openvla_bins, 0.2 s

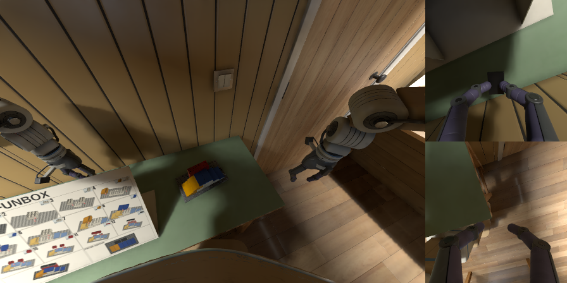R 324 135 514, 0 67 75, 100 0 0, 42, tips 0 -30 146, 0 29 146. L -495 141 556, -1 67 74, -100 -2 0, 14, tips 0 14 146, 0 -17 147. Base. Head 0 48. Camera 625, 0 -67 -74

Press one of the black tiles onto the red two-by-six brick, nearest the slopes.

128 128 128 128 128 128 85 128 128 128 128 128 128 166 113 141 128 149 150 0 128 128 128 128 128 128 128 128 128 128 128
